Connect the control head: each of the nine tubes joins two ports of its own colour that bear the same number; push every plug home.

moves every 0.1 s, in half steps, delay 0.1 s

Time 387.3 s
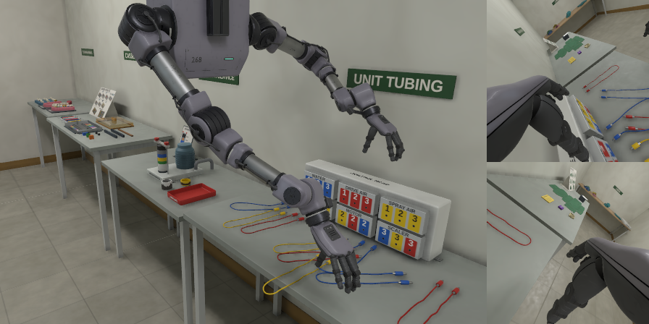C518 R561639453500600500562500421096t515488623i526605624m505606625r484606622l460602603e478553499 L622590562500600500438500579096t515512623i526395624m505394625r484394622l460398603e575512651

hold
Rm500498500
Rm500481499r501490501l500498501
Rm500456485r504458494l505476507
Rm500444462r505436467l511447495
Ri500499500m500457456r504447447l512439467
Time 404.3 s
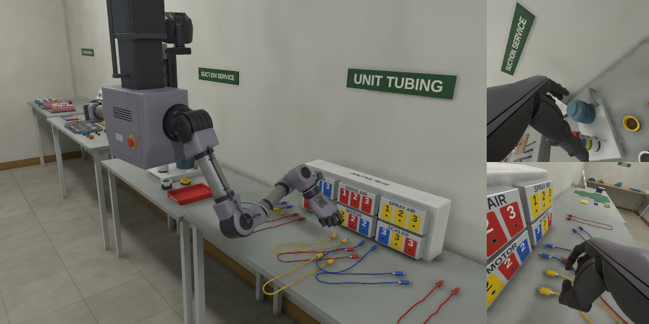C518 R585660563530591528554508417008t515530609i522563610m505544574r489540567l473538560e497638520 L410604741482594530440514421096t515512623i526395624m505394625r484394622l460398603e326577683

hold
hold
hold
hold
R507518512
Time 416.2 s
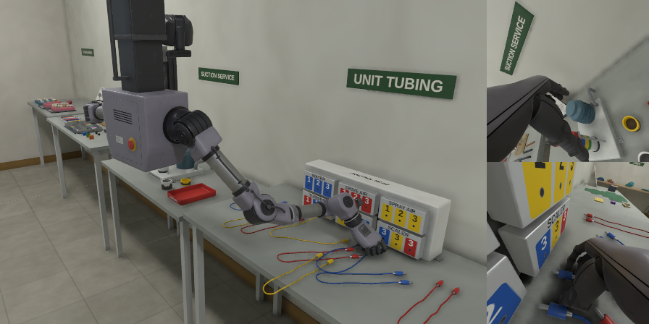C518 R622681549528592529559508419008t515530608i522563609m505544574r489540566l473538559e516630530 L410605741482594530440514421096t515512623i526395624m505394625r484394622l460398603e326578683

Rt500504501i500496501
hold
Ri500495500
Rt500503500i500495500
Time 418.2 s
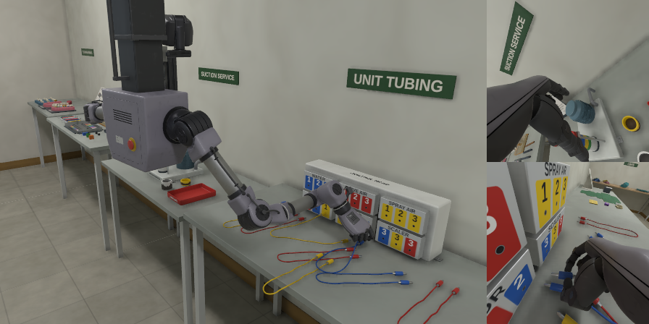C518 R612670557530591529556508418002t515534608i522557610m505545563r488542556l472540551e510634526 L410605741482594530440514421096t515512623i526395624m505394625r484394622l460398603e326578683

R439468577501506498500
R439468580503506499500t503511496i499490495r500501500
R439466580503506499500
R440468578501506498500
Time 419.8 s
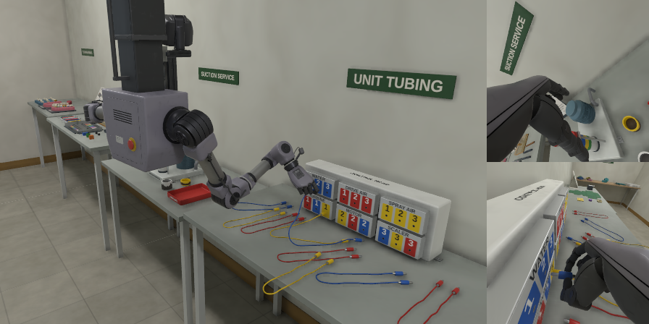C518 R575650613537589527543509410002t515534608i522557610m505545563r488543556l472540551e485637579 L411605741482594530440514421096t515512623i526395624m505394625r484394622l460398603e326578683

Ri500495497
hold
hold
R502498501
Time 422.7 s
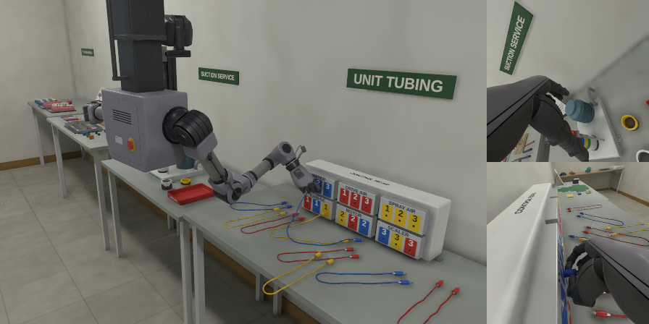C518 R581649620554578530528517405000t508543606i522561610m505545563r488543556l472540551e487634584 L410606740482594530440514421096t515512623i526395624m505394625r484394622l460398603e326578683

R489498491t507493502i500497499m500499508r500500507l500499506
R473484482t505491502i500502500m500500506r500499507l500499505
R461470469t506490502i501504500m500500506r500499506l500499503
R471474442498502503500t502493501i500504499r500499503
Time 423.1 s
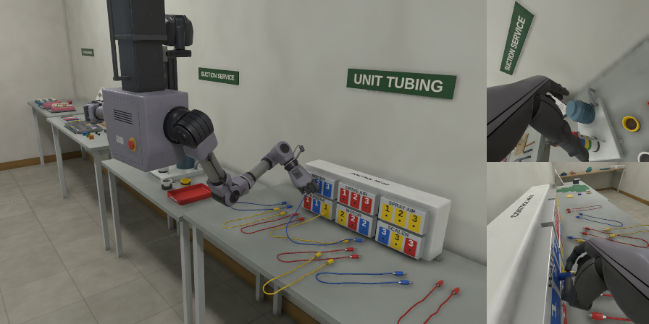C518 R577647617555578531529517406003t515534608i522560610m505544571r489541565l473538558e484636582 L410605741482594530440514421096t515512623i526395624m505394625r484394622l460398603e326578683

R500490421496502507500t500497500i500502500m500499503
R534512410492502509500t499501500r500500499
R554530413492502509500
R565544418493502510500
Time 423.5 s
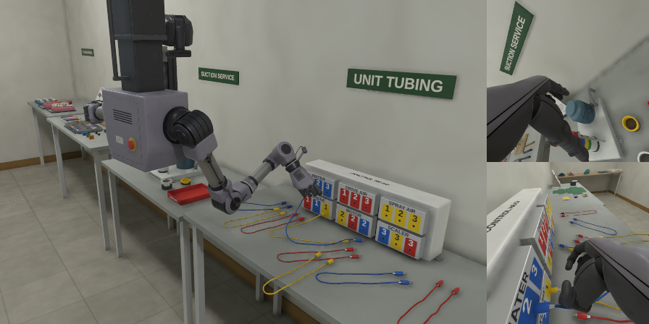C518 R579647601551581527527515405009t516529608i522563610m505543574r489540567l473537560e486640573 L410605741482594530440514421096t515512623i526395624m505394625r484394622l460398603e326578683

R568548420493502510500
R568548420491502511500
R568548420491502511500
R569548419493502510500
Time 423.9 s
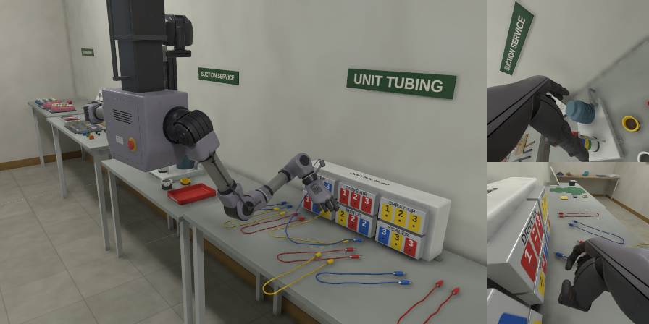C518 R594658582545587521525511404008t516530609i522563610m505543575r489540566l473537560e501639555 L410605741483594530440514421096t515512623i526395624m505394625r484394622l460398603e326578683

R568548420494502508500
R568550420493502510500
R563550427493500510500
R543550450496500507500
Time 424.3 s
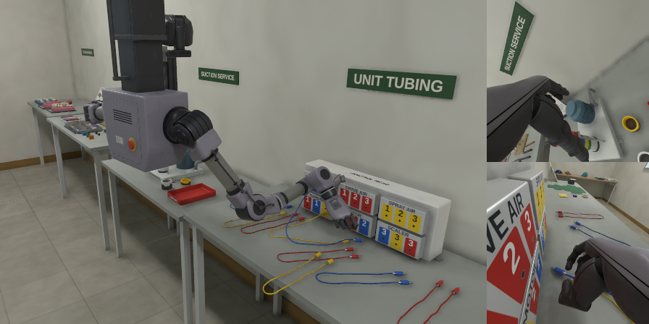C518 R606667567539590518523509403008t516530609i522563610m505543575r489540566l473537560e509636547 L410605741482594530440514421096t515512623i526395624m505394625r484394622l460398603e326578683

R522550474
R507536493
R502516501498500499500
R502502501
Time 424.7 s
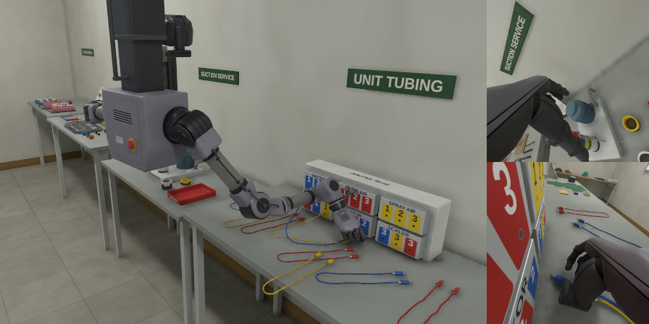C518 R611676562537591516523508403008t516530609i522563610m505543575r489540566l473537560e512634545 L410605741482594530440514421096t515512623i526395624m505394625r484394622l460398603e326578683

hold
hold
hold
R497502501498498506500t500498500i500502500
R494504498496496509500
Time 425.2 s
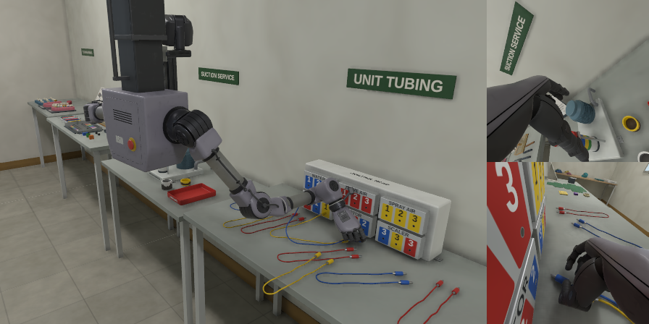C518 R611676562537591516523507403008t516530609i522563610m505543575r489540566l473537560e512634546 L410605741482594530440514421096t515512623i526395624m505394625r484394622l460398603e326578683

R491506496494496513500
R487510494494498513500
R492518497
R496526499
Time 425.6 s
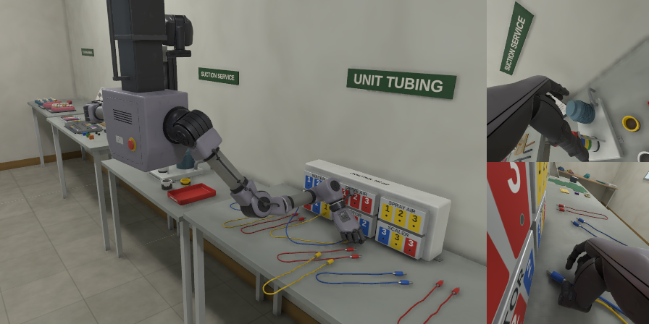C518 R609677561529595513524506403011t516528609i523565610m505543575r489540566l473537560e513633547 L410605741482594530440514421096t515512623i526395624m505394625r484394622l460398603e326578683

R498520499
hold
hold
Rt500503500i500498500
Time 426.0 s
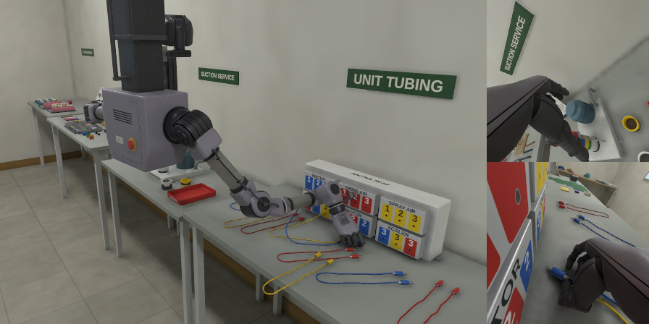C518 R609680561529595513524506403011t516528608i523565610m505543575r489540566l473537560e513633547 L410605741482594530440514421096t515512623i526395624m505394625r484394622l460398603e326578683

Rt500506500i500495500
hold
Ri500495500
Ri500495500
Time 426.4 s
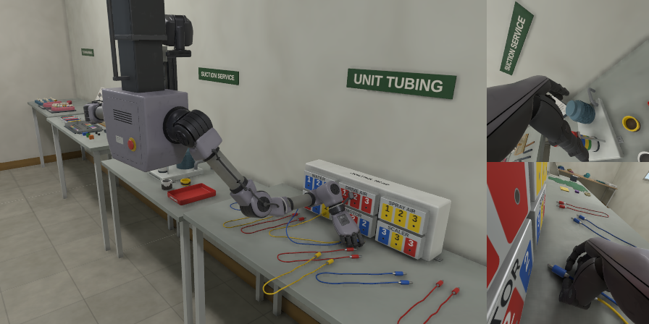C518 R609681561529595513524506403004t516533608i522561610m505543575r489540566l473537560e513633547 L410605741482594530440514421096t515512623i526395624m505394625r484394622l460398603e326578683

Ri500495500
Rt500502500i500495500
Rt500501499i500497498r500500499
Rt500505497i499494496m500500497r500500497l500500498
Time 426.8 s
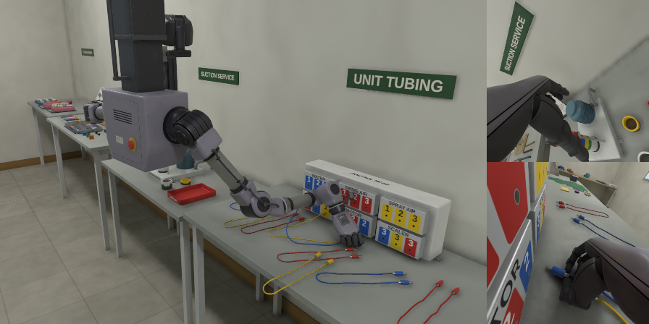C518 R609680561529595513524506403000t516534608i522555610m505543575r489540566l473537560e513633547 L410605741482594530440514421096t515512623i526395624m505394625r484394622l460398603e326578683

Rt501510495i499491494
Rt500507497i499494497m500500497r500500497l500500497
Rt500503500i500498500m500500497r500500497
Rm500500497r500500497l500500498
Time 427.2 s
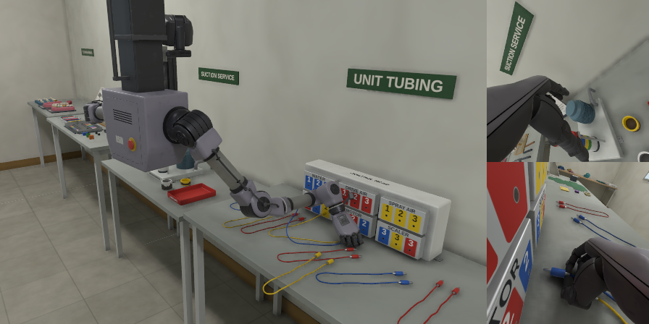C518 R609681561529595513524506403000t516537606i521552607m505544572r489540563l473537557e513633547 L410605741482594530440514421096t515512623i526395624m505394625r484394622l460398603e326578683

Rt501503500i500498500m500500497r500500497l500500498
Rt501504499i500497499m500500497r500500497l500500498
hold
Rm500500497r500501497l500501498
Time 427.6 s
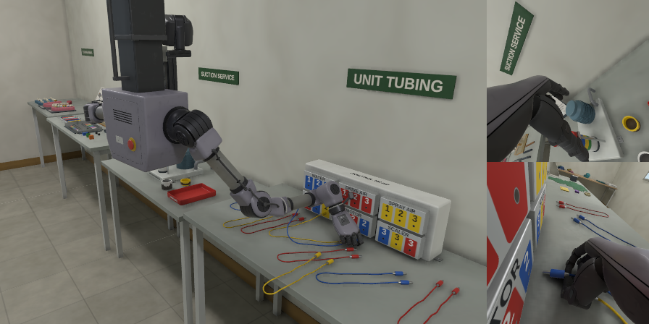C518 R609681561529595513524506403000t515537608i521552609m505544568r489540559l473537555e513633547 L410605741482594530440514421096t515512623i526395624m505394625r484394622l460398603e326578683

Rr500501498
Rt500501499i500500499m500500501r500500501l500500499
R500498500t500496500i500506500m500500505r500499506l500499504
Rt500493501i501510501m500499507r500499508l500499505
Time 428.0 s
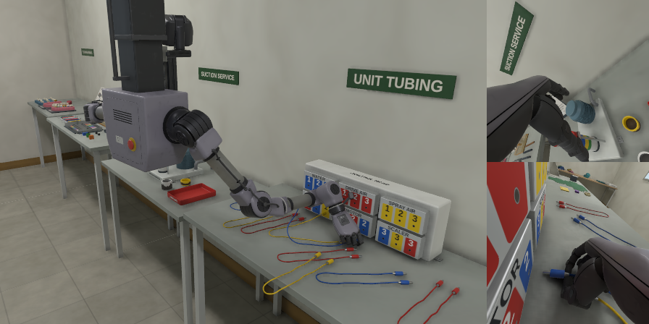C518 R609681561529595513524506403000t515537608i521553608m505544567r488540558l473538553e513633547 L410605741482594530440514421096t515512623i526395624m505394625r484394622l460398603e326578683

Rt500493501i501510501m500500506l500500505
Rm500500504r500500504l500500503
Ri500502500
Rl500500501
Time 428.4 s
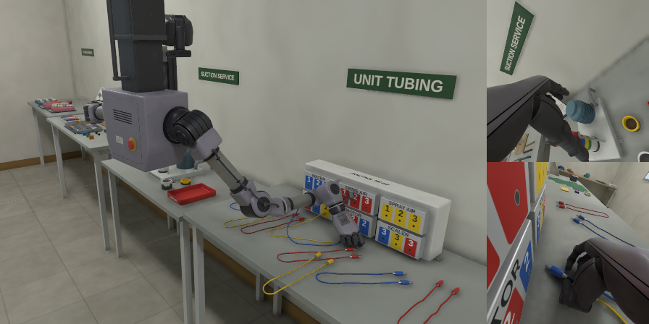C518 R609680561529595513524506403008t515530608i522563609m505543574r489540566l473537559e513633547 L410605741482594530440514421096t515512623i526395624m505394625r484394622l460398603e326578683

R500496500
R500476500
R500454500500498500500
R505448503504492493500
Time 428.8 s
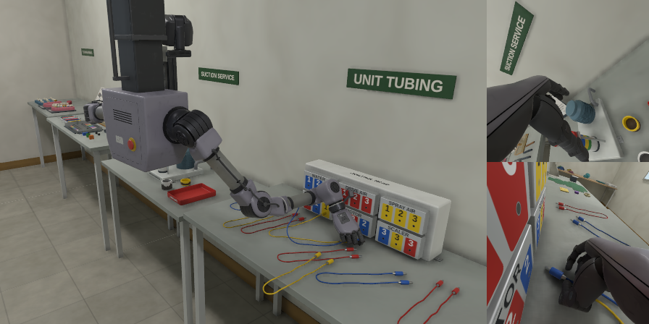C518 R608677561529595513524506403009t515529608i522563609m505543574r489540566l473537560e513633547 L410605741482594530440514421096t515512623i526395624m505394625r484394622l460398603e326578683

R511462505508486488500
R508496506508486488500
R507524504504490491500
R503526502
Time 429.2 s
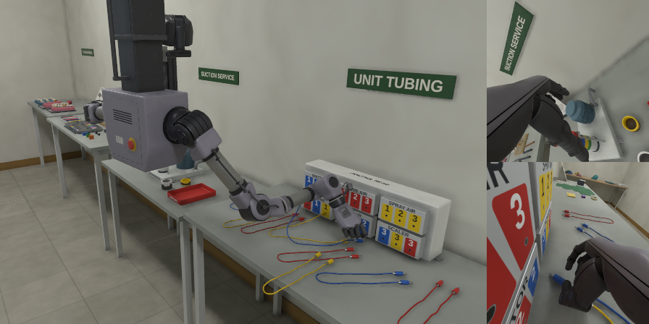C518 R610672562534592520533508406009t515529608i522563609m505543574r489540566l473537560e512634542 L410605741482594530440514421096t515512623i526395624m505394625r484394622l460398603e326578683

R502514501501498498500
hold
hold
hold
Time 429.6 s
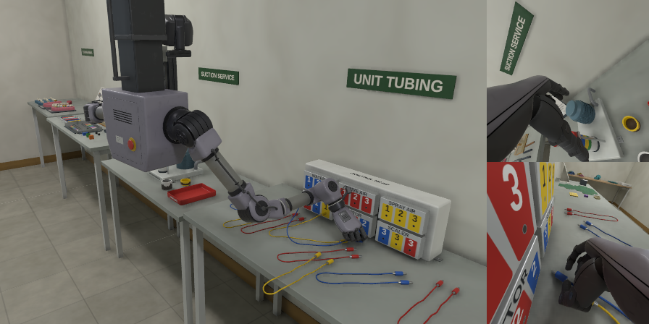C518 R611675562535591521534508406009t515529608i522563609m505543574r489540566l473537560e511635541 L410605741482594530440514421096t515512623i526395624m505394625r484394622l460398603e326578683

R504502501498502503500t500499500i500502500
R507506500494504508500
R502510497492506512500
R492512490492506512500t500499500
R491522489
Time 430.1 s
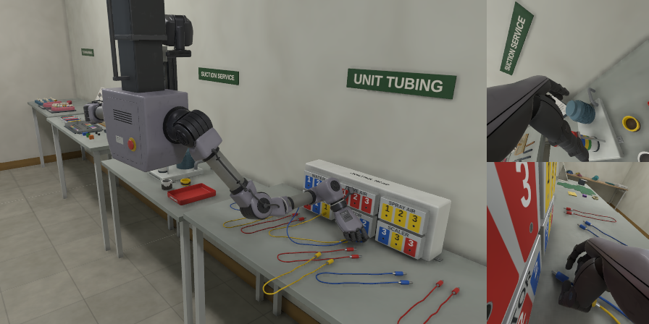C518 R611676562531594517532507405010t515528608i523565609m505543574r489540566l473537560e513633545 L410605741482594530440514421096t515512623i526395624m505394625r484394622l460398603e326578683

R494526494498502503500
R498520499
hold
hold
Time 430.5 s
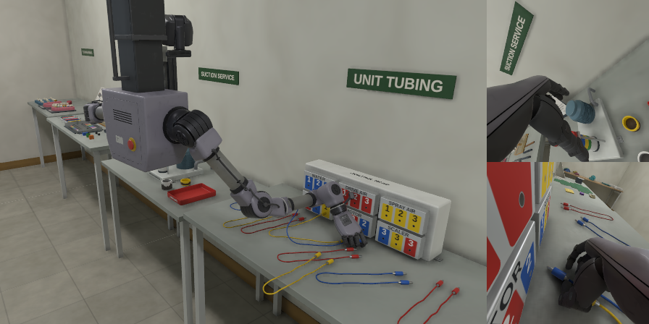C518 R610680560528595514529506405011t515528608i523565609m505543574r489540566l473537560e513633546 L410605741482594530440514421096t515512623i526395624m505394625r484394622l460398603e326578683

Rt500502500i500499500
Rt500505500i499495500
hold
R500502500i499495500
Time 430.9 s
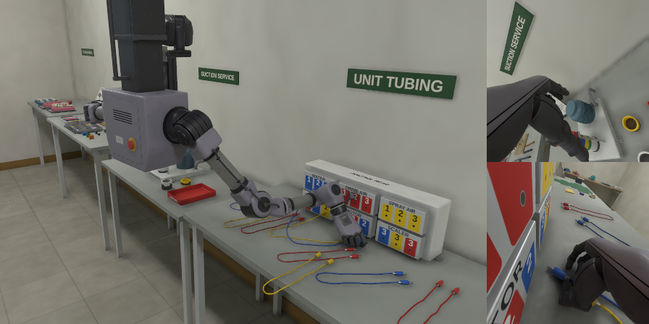C518 R610680560528595514529506405009t515530608i522564609m505543574r489540566l473537560e513633546 L410605741482594530440514421096t515512623i526395624m505394625r484394622l460398603e326578683

Rt500502500i499495500
Ri499495500
Rt500502500i499495500
Rt500499500i500499499
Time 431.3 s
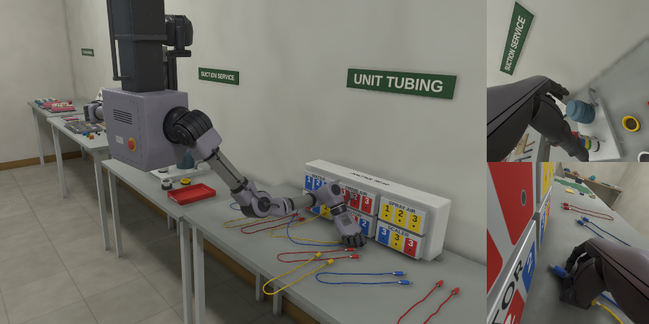C518 R610681560528595514529505405002t515533608i522557610m505543574r489540566l473537560e513633546 L410605741482594530440514421096t515512623i526395624m505394625r484394622l460398603e326578683

Rt501505498i500494497m500500498r500501498l500500498
Rt501510496i499490494m500500497r500500497
Rt501511495m500500497l500500497
Rt501506498i500495497m500500497r500500497
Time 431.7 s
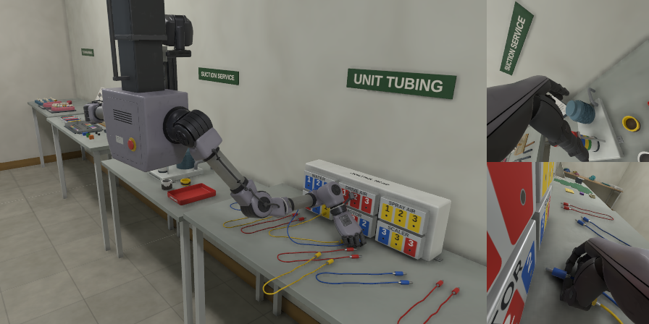C518 R610681560528595514529506405000t516536607i521553608m505543573r489540565l473537558e513633546 L410605741482594530440514421096t515512623i526395624m505394625r484394622l460398603e326578683

Rt501502500i500497499m500500497r500500497l500500498
Rt501502500m500500497l500500498
Rm500500497r500500497l500500498
Rt501503499l500500498
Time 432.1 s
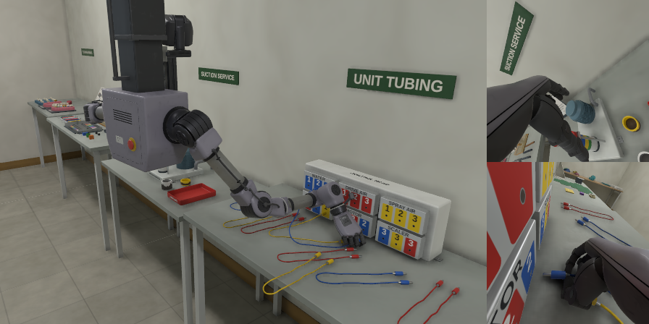C518 R610681560528595514529505405000t515537607i521553609m505543569r489540561l473537556e513633546 L410605741482594530440514421096t515512623i526395624m505394625r484394622l460398603e326578683

Rt501501500i500500499m500500501r500501500l500501500
Rt501497501i501506501m500500504r500500504l500500503
Rt501494501i501509501m500500506r500499506l500500505
Rt500493501i501509501m500500506r500500505
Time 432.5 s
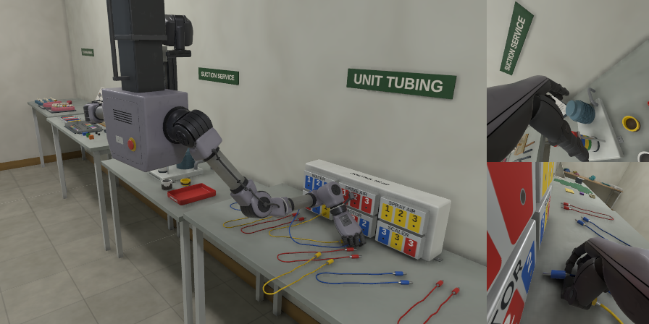C518 R610681560528595514529505405000t515536607i522555609m505543569r489540561l473538555e513633546 L410605741482594530440514421096t515512623i526395624m505394625r484394622l460398603e326578683

Rt500493501r500500503
Rt499495501i500504500l500500501
hold
R500496500
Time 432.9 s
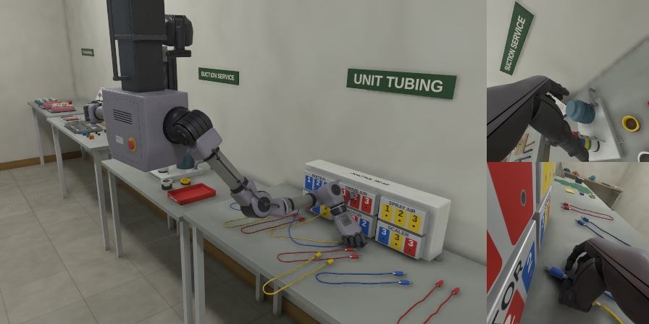C518 R610681560528595514529505405009t516529608i522563609m505543575r489540566l473538559e513633546 L410605741482594530440514421096t515512623i526395624m505394625r484394622l460398603e326578683

R499476502i500499500
R500454500501498498500t500501500
R502450501502490497500t500502500
R503460502504482493500
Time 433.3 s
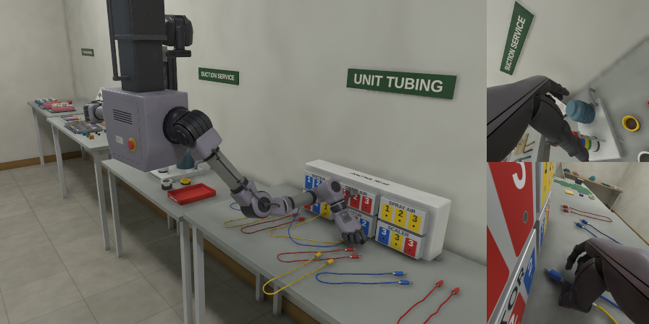C518 R610676560528595514530506405011t515527609i522564609m505543575r489540566l473537559e513633545 L410605741482594530440514421096t515512623i526395624m505394625r484394622l460398603e326578683

R507476504508474491500
R507490504508470491500
R505514503506474492500
R503532502503486495500
